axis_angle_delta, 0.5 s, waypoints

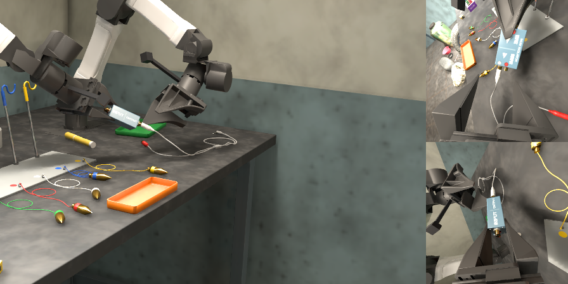R 330 78 120, 22 81 -54, -5 -54 -84, 30. L 391 155 110, -1 -79 -62, -71 44 -55, 70. Camera 1088 -1066 413, -39 89 -25, 91 41 6

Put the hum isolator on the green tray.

right position: 0.0 0.0 0.0; gripper: 2.0
left position: -4.8 -4.6 1.6; rotation: 0.82 0.51 -0.26 13.6; gripper: 7.2
